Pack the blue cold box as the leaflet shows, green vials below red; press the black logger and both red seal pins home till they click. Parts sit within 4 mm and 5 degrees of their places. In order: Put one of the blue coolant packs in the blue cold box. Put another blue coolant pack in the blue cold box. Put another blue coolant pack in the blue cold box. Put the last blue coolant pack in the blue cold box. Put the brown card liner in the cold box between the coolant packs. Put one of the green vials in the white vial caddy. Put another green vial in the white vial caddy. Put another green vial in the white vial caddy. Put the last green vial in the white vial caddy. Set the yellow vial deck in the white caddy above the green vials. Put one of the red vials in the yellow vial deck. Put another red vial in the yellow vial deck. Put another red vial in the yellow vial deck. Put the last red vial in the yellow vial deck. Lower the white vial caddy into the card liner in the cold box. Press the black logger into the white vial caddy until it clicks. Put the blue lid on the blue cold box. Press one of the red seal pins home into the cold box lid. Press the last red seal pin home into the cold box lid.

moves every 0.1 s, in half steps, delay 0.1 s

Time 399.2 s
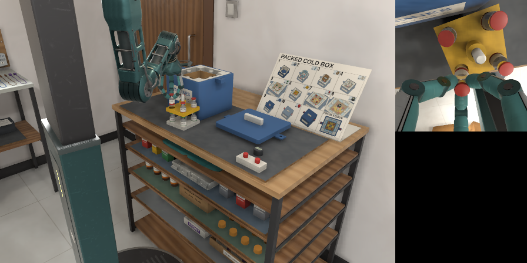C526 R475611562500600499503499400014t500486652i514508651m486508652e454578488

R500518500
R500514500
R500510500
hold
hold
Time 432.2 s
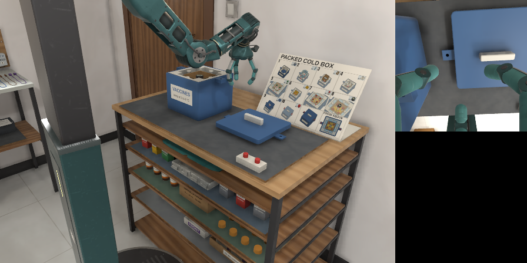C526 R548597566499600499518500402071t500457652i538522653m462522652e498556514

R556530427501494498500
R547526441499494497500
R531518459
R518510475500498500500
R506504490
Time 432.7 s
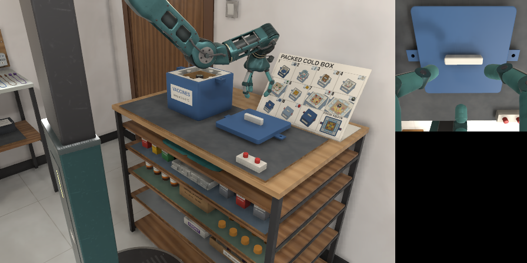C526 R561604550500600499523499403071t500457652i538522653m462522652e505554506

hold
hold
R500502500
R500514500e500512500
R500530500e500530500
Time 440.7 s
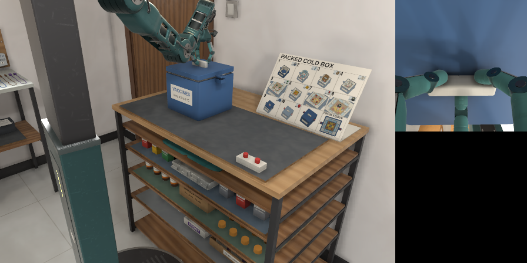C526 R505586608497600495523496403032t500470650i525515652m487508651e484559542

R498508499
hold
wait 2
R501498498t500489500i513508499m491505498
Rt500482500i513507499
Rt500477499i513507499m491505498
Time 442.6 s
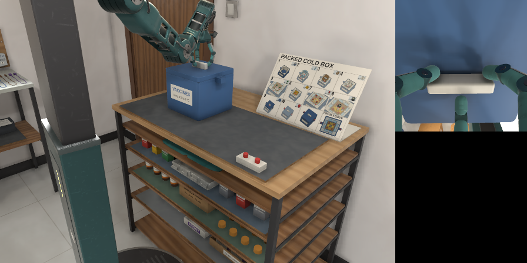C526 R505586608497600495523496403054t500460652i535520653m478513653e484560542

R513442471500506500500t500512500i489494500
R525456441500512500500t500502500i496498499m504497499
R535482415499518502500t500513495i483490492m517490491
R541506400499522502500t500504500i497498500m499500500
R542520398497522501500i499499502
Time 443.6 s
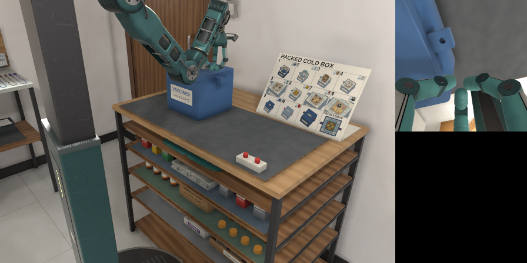C526 R521585568495600497492496400015t500481651i513508650m488507649e490573522

R535544404498522499500
R533544405498522499500i502501500
R530546407500522500500
R530546407501522498500
R528546406499524497500
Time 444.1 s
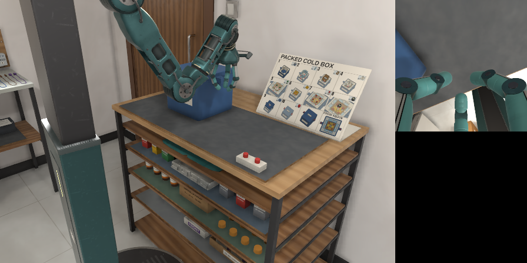C526 R530596542495600498472497404029t500477652i520512653m481511652e487583504

R526546405499524497500
R527546403499524497500
R525546402499524497500
R524544404499524497500
R523544404499524497500
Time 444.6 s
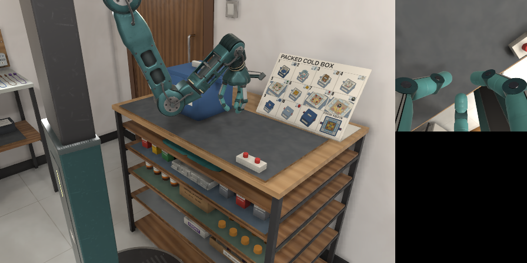C526 R537609517496600499452497413029t500477652i520512653m481511652e480589489

R521544403499524497500
R519546402500526496500
R517544406500524496500
R515538413500522496500
R511532427499520497500
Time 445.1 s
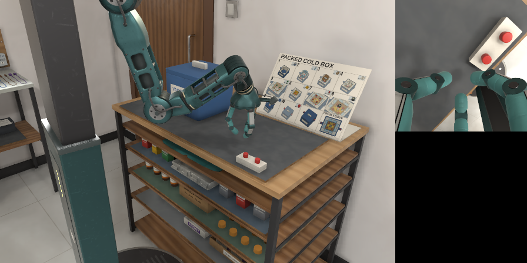C526 R542620492499600500433499425029t500477652i520512653m481511652e473592481

R509522450499514497500
R505514470499508497500
R501506486
hold
hold
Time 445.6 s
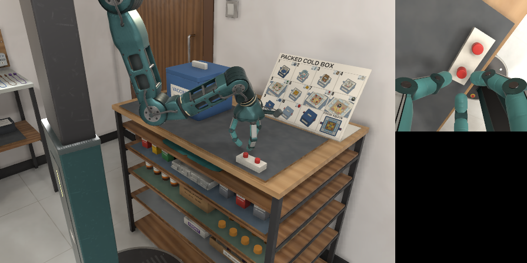C526 R544625481500600500427501432029t500477652i520512653m481511652e471592478

hold
R502514501
R502530501
R500540500499500502500
R500538500
R500528500
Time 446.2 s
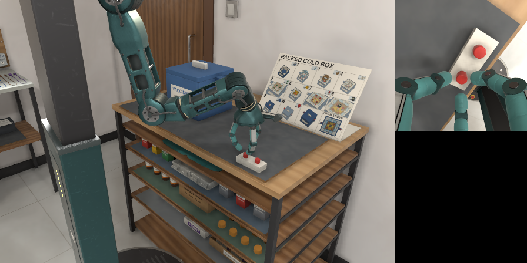C526 R544630482500600500427500432029t500477652i520512653m481511652e469592478

R500516500
R500508500
hold
hold
Rt500503500i498499500m502499500
Rt500505500i496498500m504498500
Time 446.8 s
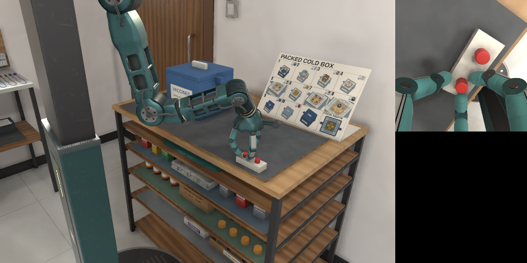C526 R544634482500600500427500432029t500477652i520512652m481511652e468593479

Rt500505500
Rt500505500i496498500m504498500
Rt500505500i496498500m504498500
Rt500505500i496498500m504498500
Rt500500499i496498500m504498500
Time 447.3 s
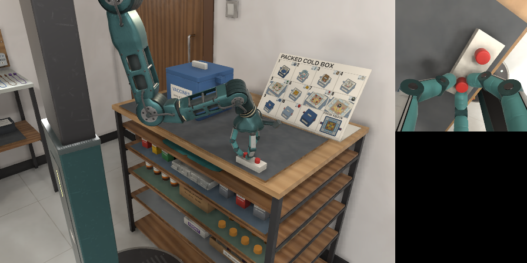C526 R544634482500600500427500432017t500483653i515509652m486508653e468593479

R498500499t500502499i499499499m501499499
R498498499t500507497i493496496m507496496
R500488500t500508497i492495495m508495495
R501472503i491495495m509495495
R500448515500498500500t500507497i490494495m510494495
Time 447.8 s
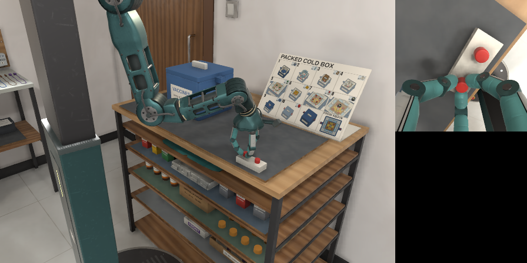C526 R544632482500600500427500432013t500486652i514508652m487507652e468593479

R499430530500494500500t500508496i489494494m511494494
R500426556500490500500t500509496i488493494m512493494
R499432579500488500500t500510495i487493493m513493493
R497440595500486500500t500511495i486492492m514492492
R495448601500484500500t500512494i485492491m515492491
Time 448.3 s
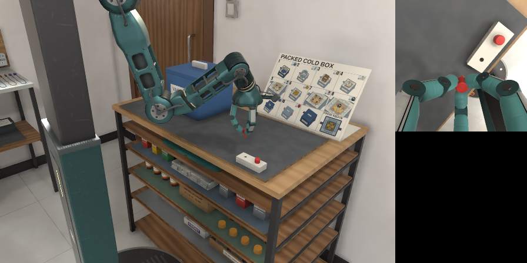C526 R544615495501600500432500427012t500486652i513508652m488507652e474591481

R494452603502484501500i484491491m516491491
R494454603502484501500t500513493i483491490m517491490
R490456601502484501500t500514493i482490489m518490489
R490458603500484500500t500515492i481490488m519490488
R487460604499484502500i480489488m520489488
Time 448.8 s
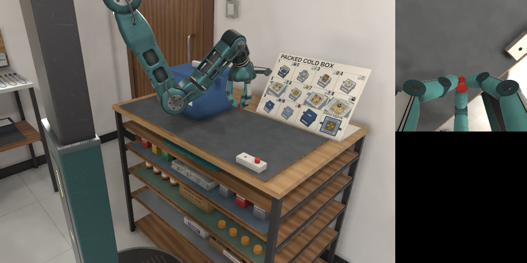C526 R542603522501600500444500417011t500487652i513508652m488507652e483588491

R485460606502484501500t500516491i479489487m521489487
R483460605502484501500t500517491i478488486m521489486
R482460602502486501500t500518490i477488485m522488485
R479462603502486501500i476487484m523488484
R478464605500486500500t500519489i475487483m524487483
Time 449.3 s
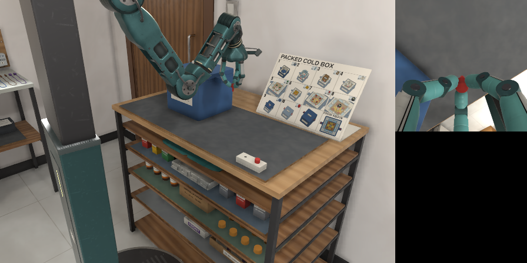C526 R537592550500600500456500410011t500487652i513507652m488507652e490581506

R476468606501484498500t500520488i474486482m525487482
R473470603503484499500i474486482m526486482
R473480590502488501500t500521487i473485481m527486481
R477488575502490501500t500522487i472485480m528486480
R484494552t500523486i471484479m528485479
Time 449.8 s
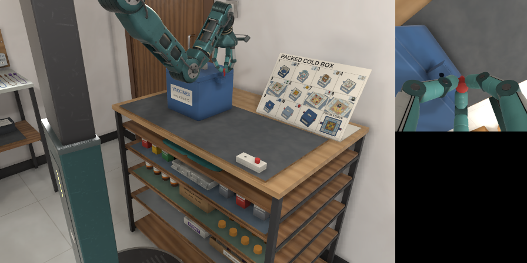C526 R531585576500600499467499405011t500487651i513507651m488507651e491572523

R489496532501496498500i470484478m529485478
R493498517t500524485i469484477m530484477
R497498507502498501500t500525484i469483476m531484476
Ri468483475m532484475
R500500500t500526483i467482474m532483474
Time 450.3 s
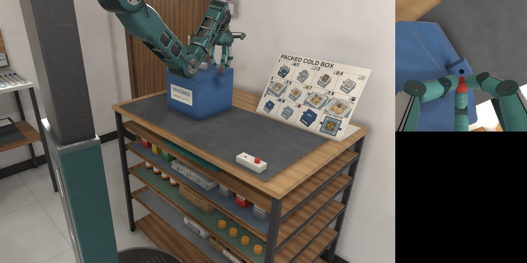C526 R528584583500600500471500404010t500487651i513507651m488507651e490569527

Rt500527482i466482473m533483473
Ri466482472m534483472
Rt500528481i465481471m535482471
R500504500501500496500t500529480i464481469m535482469
R499510497502500494500i464481469m536482469
R499512497502500494500t500530479i463480468m536481468
R498512499501500496500i462480467m537481467
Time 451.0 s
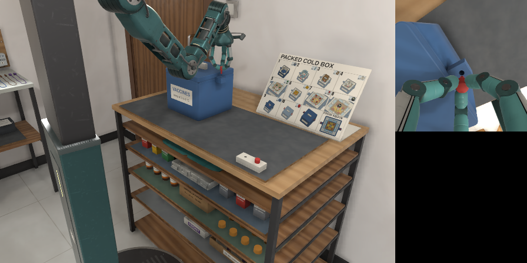C526 R528585583502600501470502404010t500488651i513507651m489507651e490571526

R500512500i462480467m537481467
R500512500501500498500i462480467m537481467
R500512500i462480467m537481467
R500512500i462480467m537481467
R500512500t500530478i462480467m537481467
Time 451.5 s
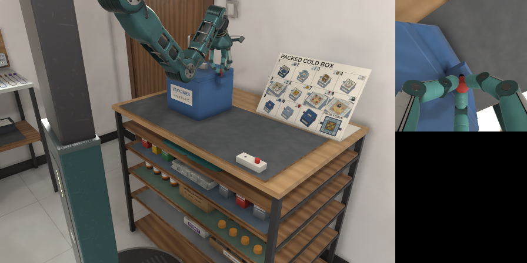C526 R528589583504600502471503404010t500488651i513507651m489507651e488573525

R500512500i462480467m537481467
R500512500i462480467m537481467
R500512500i462480467m537482468
R503516499t500530479i462480467m537482468
R502520501i462480467m537482468
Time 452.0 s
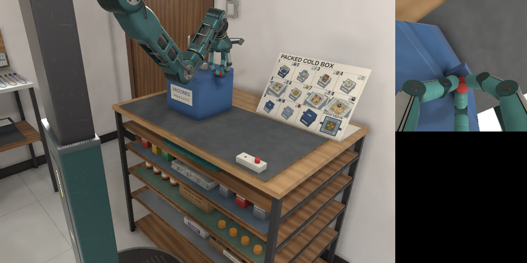C526 R528591583504600502471503404010t500488651i513507651m489507651e487574524

R502520501i462480467m537482468
R501518498i462480467m537482468
R501522498i462481467m537482468
R502526501i462481467m537482468
R502528501i462481467m537482468
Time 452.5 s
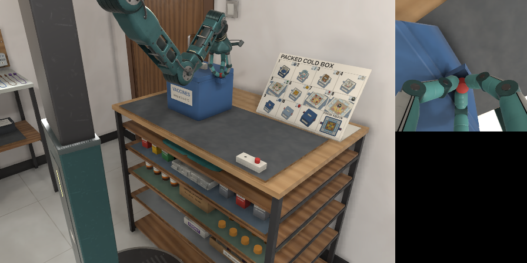C526 R528593583505600503471504405010t500488651i513507651m489507651e486575523

R503532499m536479467
R502532501
R503502503500500500500
R503502503497500501500
R503504503
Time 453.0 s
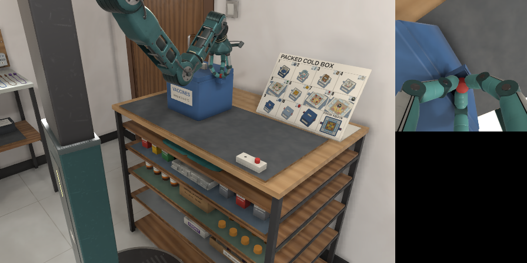C526 R528593582504600503471504404010t500488651i513507651m489506651e486575523

hold
hold
hold
Rt500523485i470483477m529483477
R501504498t500508496i489493494m511494494
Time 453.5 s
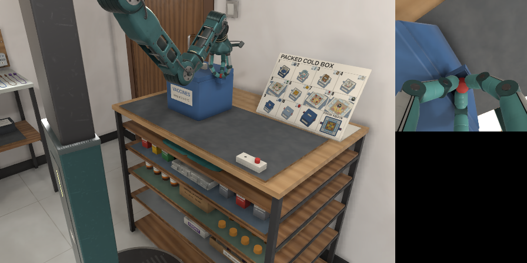C526 R528594583504600502471503404010t500488651i513507651m489507651e487575523

Rt500499500i500500501m500500501
Rt500499500i501501500m499500500
Rt500499500i501501500m499501500
Rt500499499i501501499m498501499
Rt500496500i503502500m496503500
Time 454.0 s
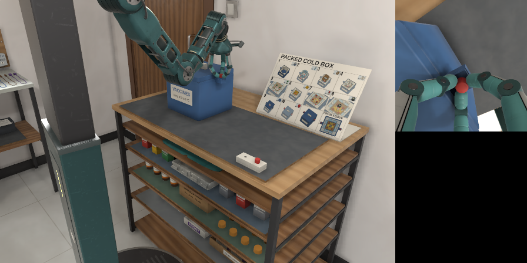C526 R528593583504600503471504404015t500485652i515509652m487507651e486575523

Rt500494500i505503500m494504501
Rt500494501i503502501m493504502
Rt500497501m492504502
R497500501m492505503
R497490501m492505503
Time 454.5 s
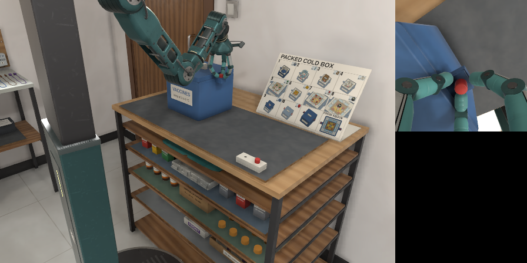C526 R529594582504600502471503404024t500478652i519511653m484509651e487575523

R499476497m492504503
R505460483500502500500
R515454461497506501500m501499500
R527476431497508503500m504498499
R534504408497510503500
